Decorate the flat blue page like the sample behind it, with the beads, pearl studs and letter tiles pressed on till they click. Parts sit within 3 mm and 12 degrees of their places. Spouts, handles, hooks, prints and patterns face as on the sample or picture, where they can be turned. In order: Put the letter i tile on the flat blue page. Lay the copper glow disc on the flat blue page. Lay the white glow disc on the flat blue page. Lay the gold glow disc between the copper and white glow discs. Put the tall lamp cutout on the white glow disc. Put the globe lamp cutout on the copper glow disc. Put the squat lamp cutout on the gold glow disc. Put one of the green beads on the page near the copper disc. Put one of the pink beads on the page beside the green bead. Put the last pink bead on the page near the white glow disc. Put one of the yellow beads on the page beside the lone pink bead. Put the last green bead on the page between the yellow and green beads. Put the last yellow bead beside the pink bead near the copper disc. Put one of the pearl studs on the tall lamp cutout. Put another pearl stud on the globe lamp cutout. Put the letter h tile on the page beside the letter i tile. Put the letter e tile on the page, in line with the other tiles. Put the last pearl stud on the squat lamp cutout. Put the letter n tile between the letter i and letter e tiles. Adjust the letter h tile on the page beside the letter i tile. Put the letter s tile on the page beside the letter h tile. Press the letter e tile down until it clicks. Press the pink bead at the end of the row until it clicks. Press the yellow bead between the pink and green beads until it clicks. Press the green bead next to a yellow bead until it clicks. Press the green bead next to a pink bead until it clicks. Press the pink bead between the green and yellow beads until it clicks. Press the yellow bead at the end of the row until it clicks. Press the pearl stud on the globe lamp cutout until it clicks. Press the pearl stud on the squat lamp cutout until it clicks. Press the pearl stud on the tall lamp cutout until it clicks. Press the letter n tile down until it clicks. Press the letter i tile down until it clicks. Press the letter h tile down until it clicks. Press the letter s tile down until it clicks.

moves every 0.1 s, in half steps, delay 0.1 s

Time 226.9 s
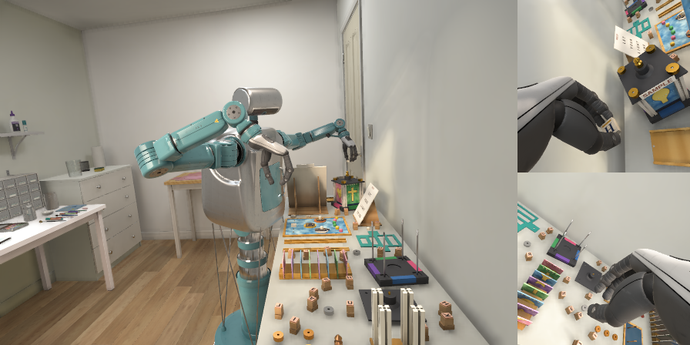C510 R511543465500600500594500467019t515530624i522565626m504564625e422522476 L632566691500600501462499592021t515471625i522436626m504436625e559535709

B508457500
B509449500
L499500498 B510443499
B511439499
B512436500
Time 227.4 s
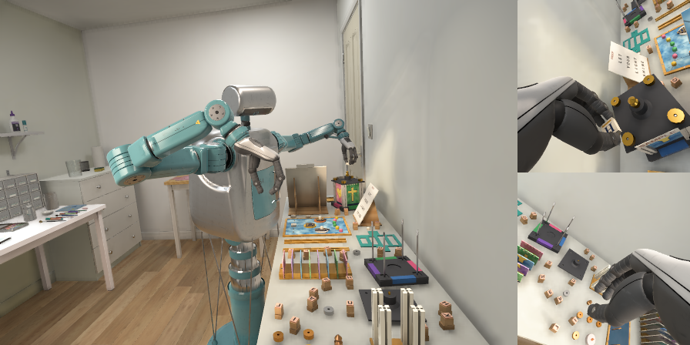C510 R502543439500600500594500467019t515530624i522565626m504564625e413522452 L623566664500600501462499592021t515471625i522436626m504436625e551535685

B512435500
B511435499
B511437499
B510440500
B510445500
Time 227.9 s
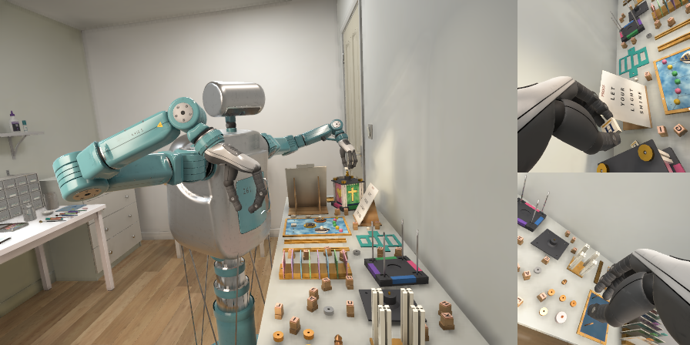C510 R490543404500600500594500467019t515530624i522565626m504564625e401522418 L611566630500600501462499593021t515471625i522436626m504436625e539535651

B509451500
B507459500
B505468500
B504477500
B503487500
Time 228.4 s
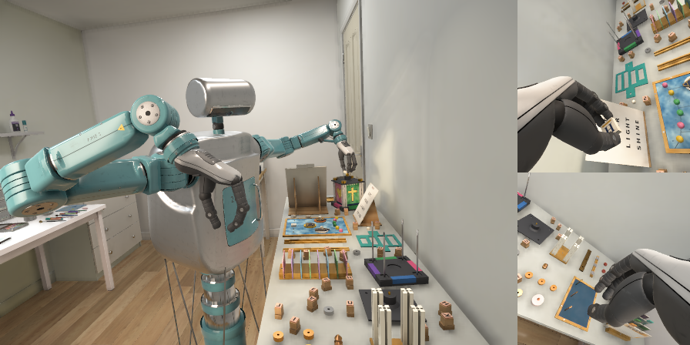C510 R482544382500600500594500467019t515530624i522565626m504564625e393522394 L603566607500600501462499593021t515471625i522436626m504436625e531535626

hold
hold
hold
hold
hold
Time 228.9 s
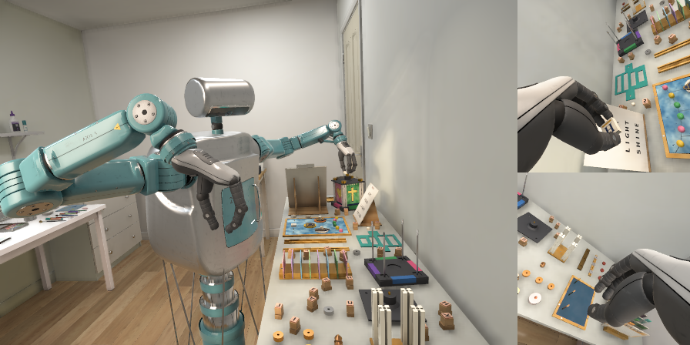C510 R482543380500600500594500467019t515530624i522565626m504564625e392522391 L603566606500600501462499592021t515471625i522436626m504436625e530535623

hold
hold
L487516488500506500500
L473530476500516500500
L466536473500526500500
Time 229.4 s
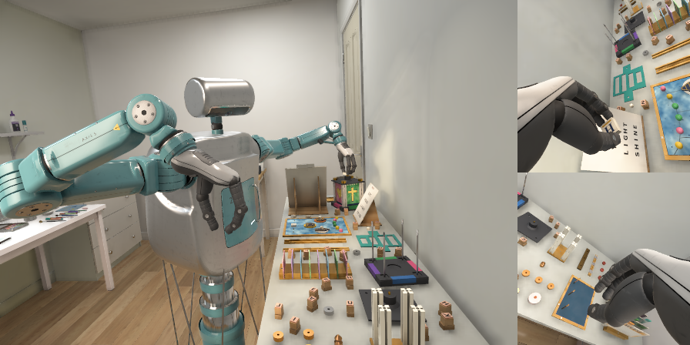C510 R482543380500600500594500467019t515530624i522565626m504564625e392522391 L601568604500600501465499594021t515471625i522436626m504436625e529536623

L468534473500534500500
L469536475500538500500
L469534475500538500500
L467534477499538502500
L464534478499538502500
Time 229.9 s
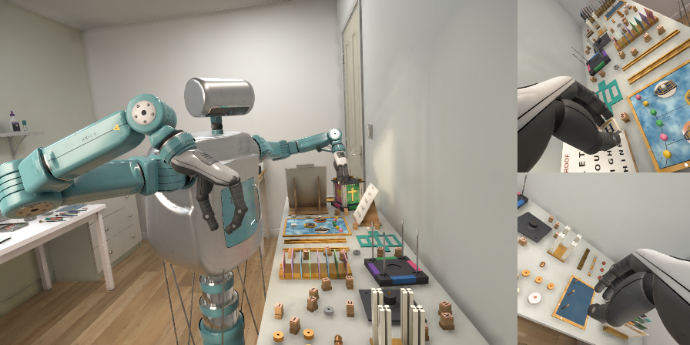C510 R482543380500600500594500467019t515530624i522565626m504564625e392522391 L593577597500600502496498600021t515471625i522436626m504436625e526538624

L464534480498538499500
L463534484498538499500e494512500
L462532486500540500500
L462532488500540500500
L459532491499538502500e497490503
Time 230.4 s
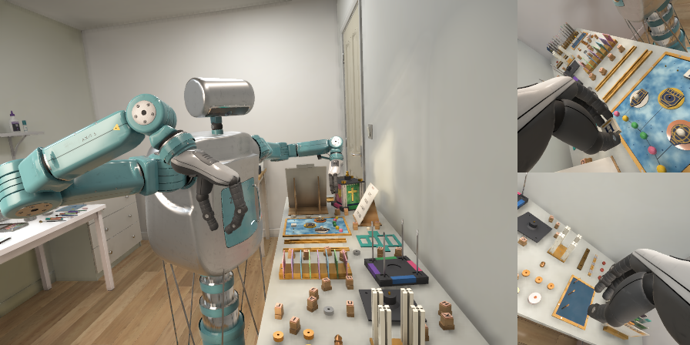C510 R482543380500600500594500467019t515530624i522565626m504564625e392522391 L583586593501600501532499595021t515471625i522436626m504436625e525540625

L458532493499538502500
L458532495500538500500
L459530498500538500500e495494503
L456530501500538500500e493490504
L456528501500538500500e493488504
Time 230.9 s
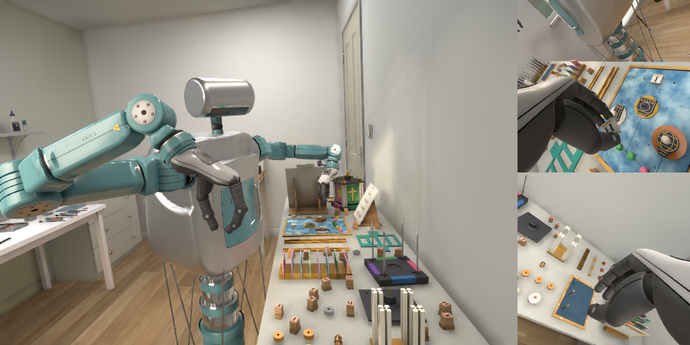C510 R482543380500600500594500467019t515530624i522565626m504564625e392522391 L572595591501600501563499578021t515471625i522436626m504436625e523538626

L455528505500538500500e488492505
L457528507500538500500
L456526509500538500500
L456524511500538500500e493488504
L455524513499538502500e491490504
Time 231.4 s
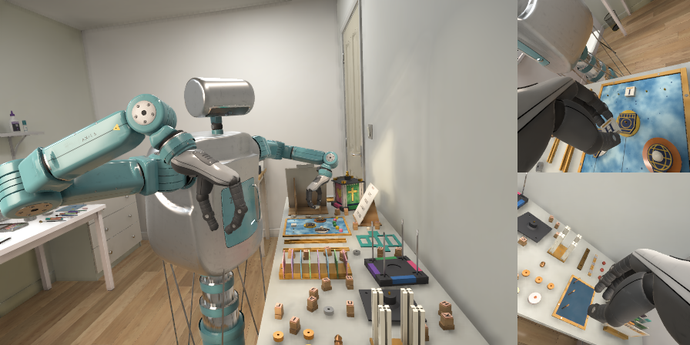C510 R482543380500600500594500467019t515530624i522565626m504564625e392522391 L560602593502600500586498552021t515471625i522436626m504436625e520537627

L455526513499538502500
L457526514500538500500e488492505
L457524516500538500500e488486505
L455524515500538500500
L455526513500538500500
